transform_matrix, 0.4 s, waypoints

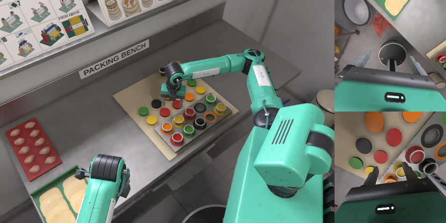R 486 -412 101, 0 1 -100, -96 -26 0, 70. L 482 134 261, 0 0 -100, 0 -100 0, 110. Base. Camera 261 348 1083, 19 -57 -80, -94 -35 3
right matrix: 0.264 -0.965 -0.003 0.486 -0.965 -0.264 0.005 -0.412 -0.006 0.002 -1.000 0.101; gripper: 0.070
left matrix: 1.000 0.000 -0.002 0.482 0.000 -1.000 0.001 0.134 -0.002 -0.001 -1.000 0.261; gripper: 0.110
base: 0.000 0.000 0.000

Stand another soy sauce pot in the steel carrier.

right matrix: 0.260 -0.966 -0.001 0.556 -0.966 -0.260 0.003 -0.539 -0.003 0.000 -1.000 0.099
